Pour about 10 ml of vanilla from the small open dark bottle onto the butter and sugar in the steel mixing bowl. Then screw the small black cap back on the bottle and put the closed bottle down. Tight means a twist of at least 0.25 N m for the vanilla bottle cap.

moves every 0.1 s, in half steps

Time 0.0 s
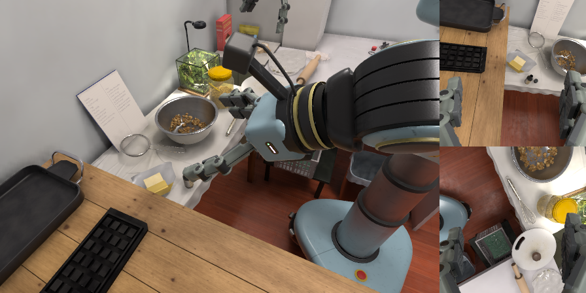C545 R527564425471596501437480575104e569462483 L495563311430556544543484589104e601569308

R500500500500500500476
R501508492493500500500
R499520478480502502460
R497534465466504504462
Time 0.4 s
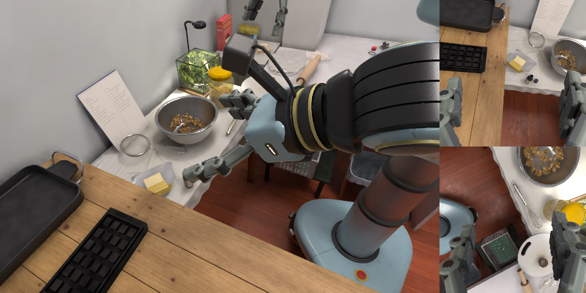C545 R527567422470595493438486577077e570467487 L495563311430556544543484589104e601569308

R494542457457506506500 L501498502
R488544452454510508500
R481540449454512511500e558662540
R474536452453516513500e562658525
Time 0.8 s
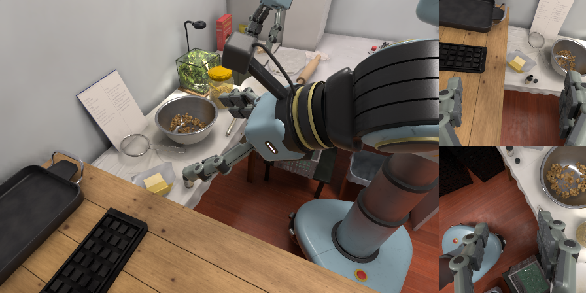C545 R524576413463587466444508582058e578498499 L495563311430556544543484589104e601569308

R466534458456520517500e582680508
R459534466458524520500
R450538471459528522500
R444546476463532521500
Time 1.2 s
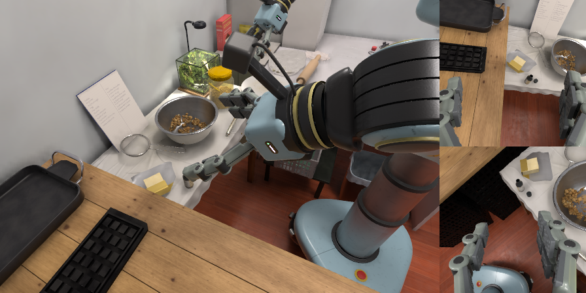C545 R515583406445568451456526586058e595536496 L495563311430556544543484589104e601569308

R438556482469538522500
R434568483476540522500
R436580482484542519500
R441588476492538513500
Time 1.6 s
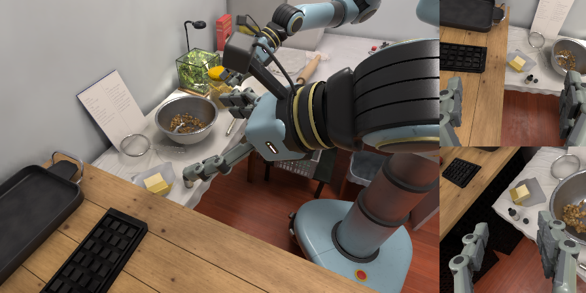C545 R502598403425553460477535591058e612570469 L495563311430556544543484589104e601569308

R447592466500532507500
R453590455508524504500
R455584444511516502500
R458578434517510500500
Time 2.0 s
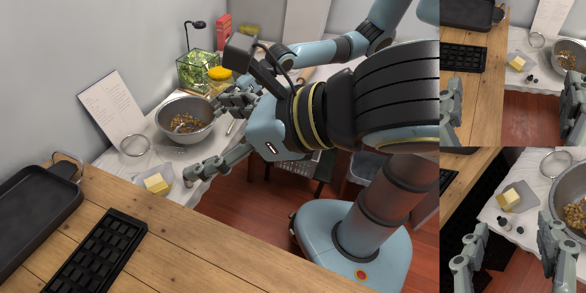C545 R492616393419552474489530595058e614584438 L495563311430556544543484589104e601569308

R456572428522504499500
R456564421526498499500
R454556417529494499500
R455546422530490498500
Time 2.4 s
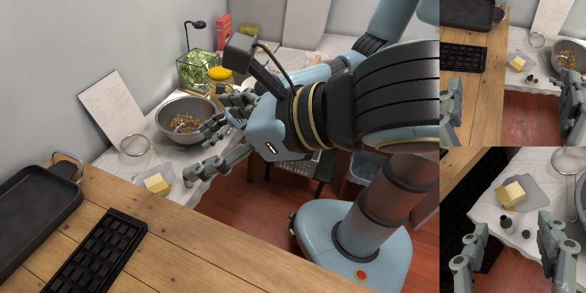C545 R483629377419557482487513598058e605585415 L495563311430556544543484589104e601569308

R457534432529488499500
R468522454523488501500
R485508479
R496500498504498499500
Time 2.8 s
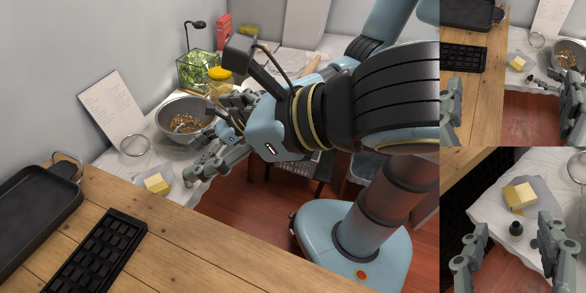C545 R478633369420558485481500598058e596582405 L495563311430556544543484589104e601569308

R500498503
hold
hold
R500508503e500510503 L501508502e500510500
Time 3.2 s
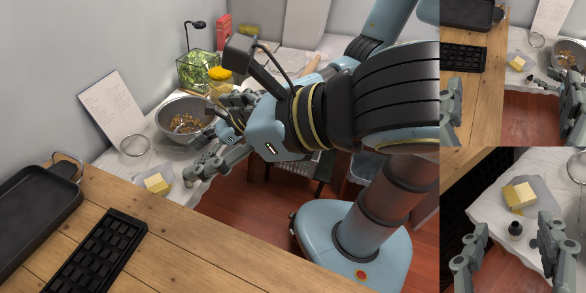C545 R478633369421559485481500598058e595582405 L495563311430556544543484589104e601569308

R501524502e500524503 L501524502e500526500
R501542502e500540500 L501542502e503540500
R500554500e498544501 L500554500e503548500
R500554500e497546500 L502554499e503550500
